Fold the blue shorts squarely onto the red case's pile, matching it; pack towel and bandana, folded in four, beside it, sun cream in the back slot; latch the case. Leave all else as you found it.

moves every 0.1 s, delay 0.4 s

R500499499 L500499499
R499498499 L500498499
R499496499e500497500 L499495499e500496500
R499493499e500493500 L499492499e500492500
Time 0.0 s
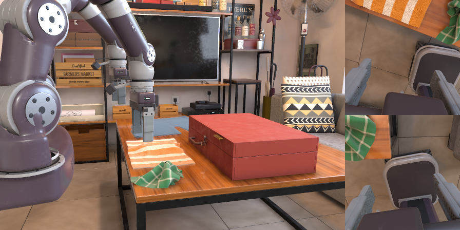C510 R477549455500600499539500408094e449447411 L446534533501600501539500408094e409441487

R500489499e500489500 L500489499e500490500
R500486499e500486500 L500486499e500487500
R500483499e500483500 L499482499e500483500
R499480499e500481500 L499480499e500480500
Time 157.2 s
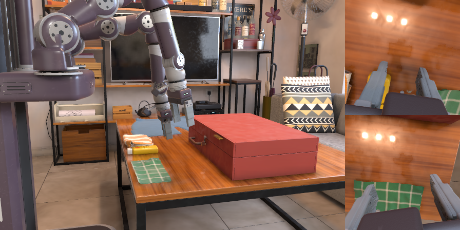C510 R511552517520598509550497414083e473434496 L496580572519598505524500403046e471455566

R514503501507505488504 L519498499503500487500
R515503502507505487500e469538479 L520497499503501486500e502506500
R512502501506504488500 L517497498503501488500
R506500500504502493500e487518491 L509498499502500493500
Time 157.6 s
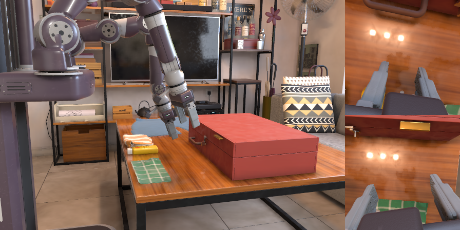C510 R516553519534593515546498411083e466440491 L502579572533594508524500403043e472457565

Re501500500 Le501502499
hold
R499501499500500499500e504498503 L500499500500500499497e500501499
R505501499502502495500 L507498499502500495500
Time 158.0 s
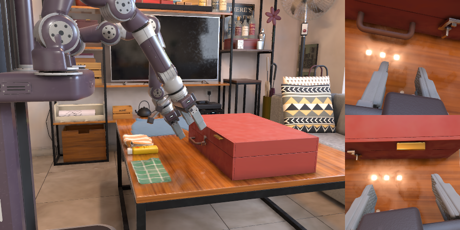C510 R523555520551583521540499408087e454456483 L510578571550586512523500403043e473460563

R512502500504504490500e500513501 L515497498503500490500
R510500501505503491500e504507504 L512497498502500492500
L504498499501500496500
hold
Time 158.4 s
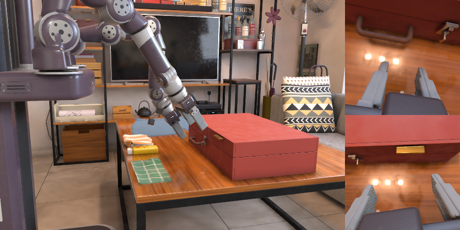C510 R523555520554582522539499408087e454455483 L511578571552585512523500403043e473461563

R499499500
hold
L500500500
hold
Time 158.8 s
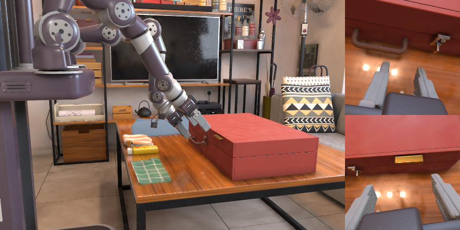C510 R527556520562574524536500407087e455458483 L516577571560579515523500403040e474463561

hold
hold
R499500499
R497502499499500502500
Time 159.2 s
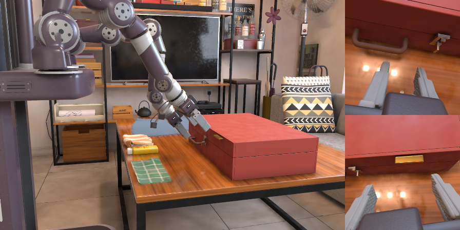C510 R527556521562574524536500407087e455459483 L516578571560578515523500403040e474464561

R494505498498500504500
R491508498498500506500
R488511498498500508500e506499504
R484513499497499511500e508498506 Le500501500
R481514501498499512500e510496507 Le500501499
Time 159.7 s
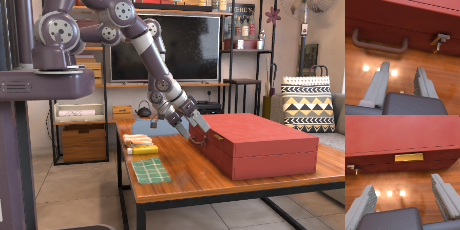C510 R526557520561576523536500407087e455458484 L516578571560578515523500403040e474464561

R478514505500498514500e512496509 Le500500499
R476512509502497514500
R476509513504496514500
R477506517507496513500e515495511 Le500501499
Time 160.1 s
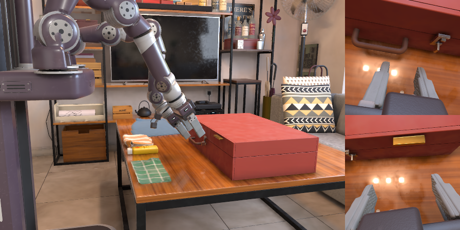C510 R521562520550584521536502407087e458457486 L516578571560578515523500403040e474464561

R480502522510497510500e515495511 Le499500500
R487498524511498507500e515496511 Le499500499
R494494524512498503500e514496510 Le498500500
R502491523513500499500e514497510 Le498500500
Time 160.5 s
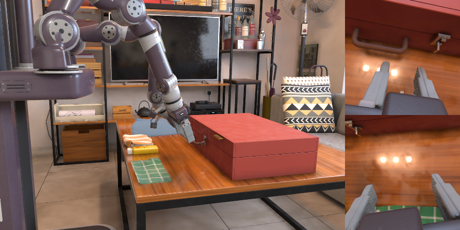C510 R511567525530592526539513409087e462455489 L515578571560578515523500403040e474464561

R510490519512502494500
R517489513509504490500
R522489505506506488500
R527489497503507486500
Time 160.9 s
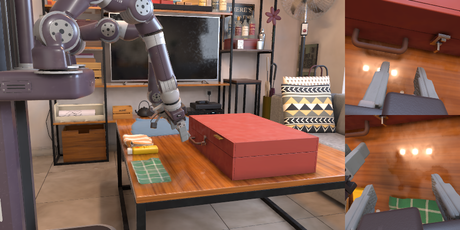C510 R506566535522588542540531414087e468453494 L516578571560578515523500403040e473464561

R528490488499508484500
R527491481496509484500
R524493477493510485500
R520494474490510487500
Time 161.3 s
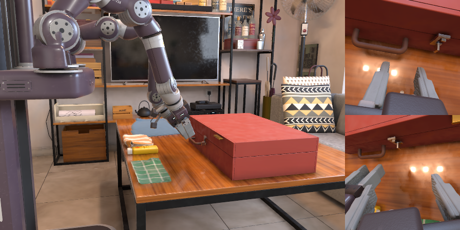C510 R515562540538578549539535415087e467455494 L516578571560578515523500403040e473464561

R515495472489509489500
R512495474490507491500
R508496478491506493500
R505497483493505495500
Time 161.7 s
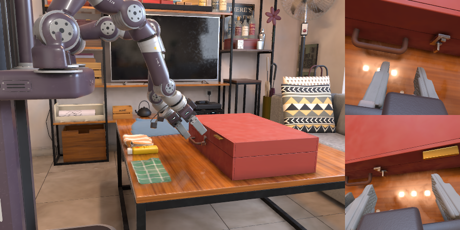C510 R526559532560571537534520408087e462459490 L516578571560578515523500403040e473464561

R503498489496503497500
R500499495498502499500
R499499498
hold
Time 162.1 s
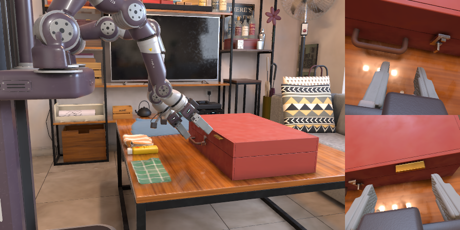C510 R531558522571567521526503404087e463458491 L516578571560578515523500403040e473464561

hold
hold
hold
R500498500
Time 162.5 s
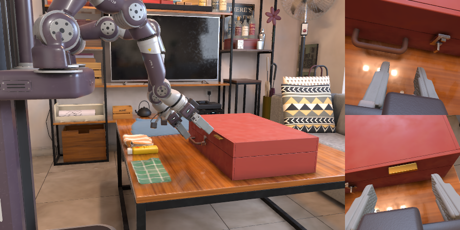C510 R531558520572567518524500403087e463457492 L516578571560578515523500403040e473464561

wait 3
R499499499 L500499499
R499499498 L500499498 B500501500
R500499496 L500499496 B500503500
R500499495 L500499495 B501505500
R500499494 L500499495 B501506500
R501499493 L500499493 B500507500
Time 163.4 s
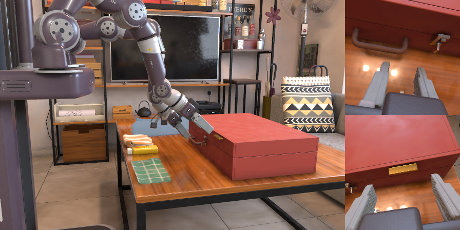C510 R531557520572567518524500403087e463457492 L516578571560578515523500403040e473464561

R501499492 L500499491 B500509500
R500499490 L501499490 B501510500
R501499489 L501499490 B501511500
R502499488 L501499489 B501512500
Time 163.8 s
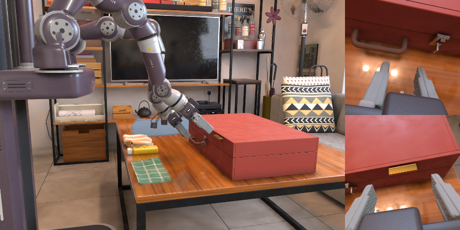C510 R531557519572567518524500403087e463457492 L516578571560578515523500403040e473464561

R501499487 L501499487 B502513500
R501499487 L502499486 B502514500
R502500486 L502499486 B501515499
R501500485 L501499486 B501515499
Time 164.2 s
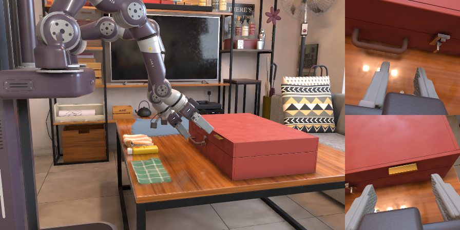C510 R531557520572567518524500403087e463457494 L516578570560578515523500403040e473464561

R501499485 L501499485 B501515500
R502498485 L502499484 B502516500
R502499484 L502499484 B502517500
R502499484 L502499485 B501516500
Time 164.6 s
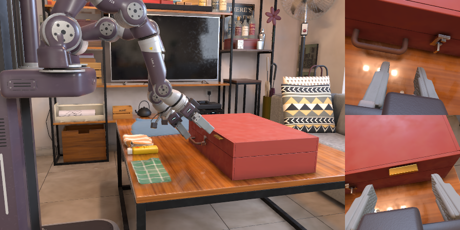C510 R532557520572567518524500403087e463456496 L516578571560578515523500403040e472464562

R502499484 L501499485 B501516500
R502498484 L501499484 B502516500
R502499485 L502499484 B502516500
R502500485 L502499485 B501516500
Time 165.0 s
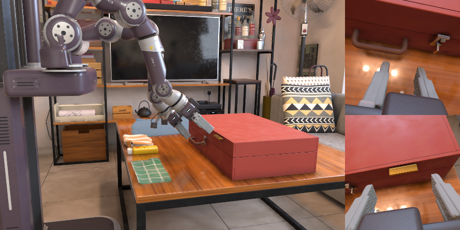C510 R531557520572567518524500403087e463456499 L516578571560578515523500403040e471464563

R501499485 L501499486 B501516500
R500498486 L501499486 B501515500
R501499487 L501500487 B501513500
R502500487 L501500488 B501512500
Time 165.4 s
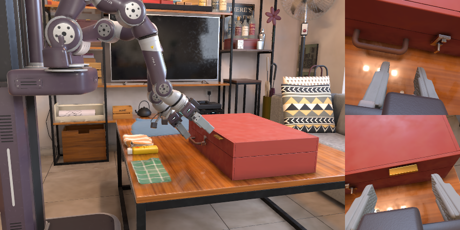C510 R531557520572567518524500403087e463455501 L516577571560578515523500403040e470464564

R502500488500499500500 L501499489 B501512499
R501499490 L501498490 B501511499
R500498492 L501498491 B501510500
R500499492 L501499492 B501509500
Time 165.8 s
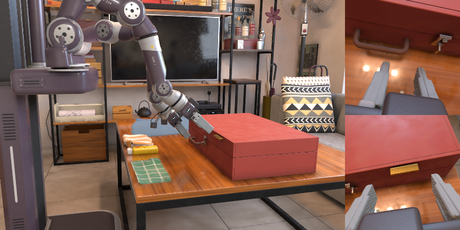C510 R531557520572567518524500403087e462455504 L515578571560578515523500403040e468465565

R500499493 L500499493 B501507500
R500499494 L500499494 B501506500
R500499496 L500499495 B500505500
R500499498
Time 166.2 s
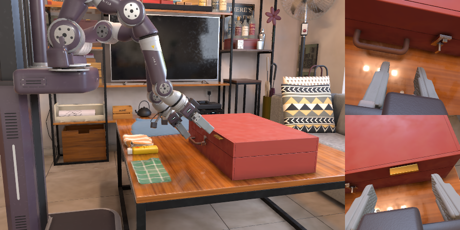C510 R531557520572567518524500403087e463455505 L515577571560578515523500403040e466465567

L499499499 B500501500
R499499499
hold
hold
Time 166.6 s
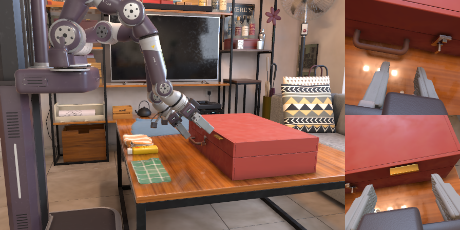C510 R531557520572567518524500403087e463455506 L516578571560578514523500403040e465465567

hold
L505501494502500494497
L510504489503500487494
L511505487503500485500
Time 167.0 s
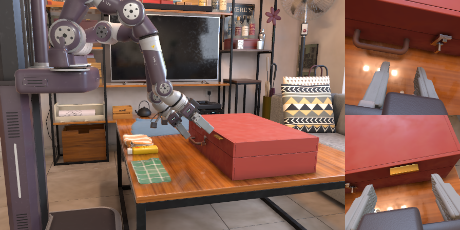C510 R531557520572567518524500403087e462455506 L516578571560578514523500403040e465465567

L511504486504500485497
L512504486504500484500
L511504486503500484497
L511503486503500484500
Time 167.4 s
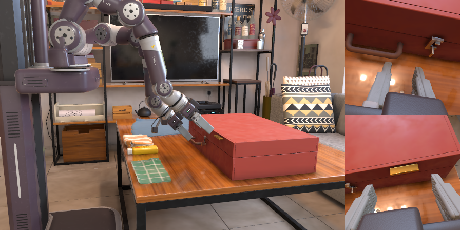C510 R531557520572567518524500403087e462455506 L518579568569570516523500403034e465470564

L510503487503500486500
L505502492502500491500
L500500497501500496500
hold
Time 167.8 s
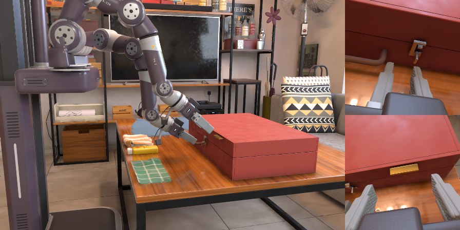C510 R531557520572567518524500403087e462455506 L524581561583552520523500403028e462482557

hold
hold
hold
L500499501
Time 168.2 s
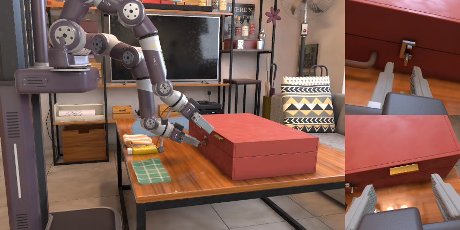C510 R531557520572567518524500403087e463455506 L526582558588542522524500403028e459491554

L499499502
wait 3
L504500500
L508501501
L509502501
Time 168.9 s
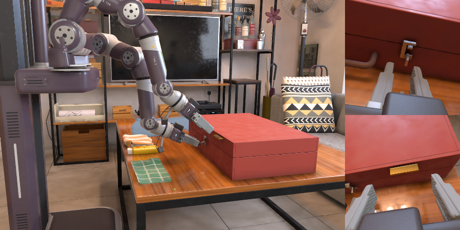C510 R531557520572567518524500403087e463455506 L526582559588542521524500403028e459491554

L509502501500500500497
L509502500
L508502500
L504501501
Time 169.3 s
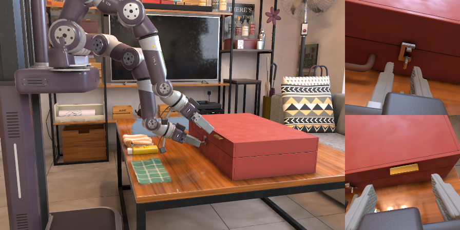C510 R531557520572567518524500403087e463455506 L528583559588542522524500403028e459492555

hold
hold
L500499500500500500488
hold
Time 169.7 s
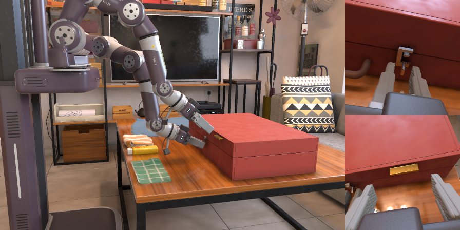C510 R531557520572567518524500403087e462455506 L532584559588542522524500403025e459495557

hold
hold
L499498501500500500487
hold
L499499500
